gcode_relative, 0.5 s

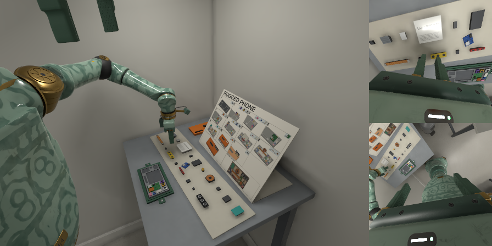R 344 54 598, 0 0 -100, 0 -100 0, 110. L 335 534 82, -1 -1 -100, 9 -100 1, 24. Base. Camera 479 -217 603, -9 86 -50, 100 5 -8

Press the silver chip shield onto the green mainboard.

T2 G91 G1 X14.1 Y71.4 Z-10.2 A0.4 B0.1 C18.0 S23.6
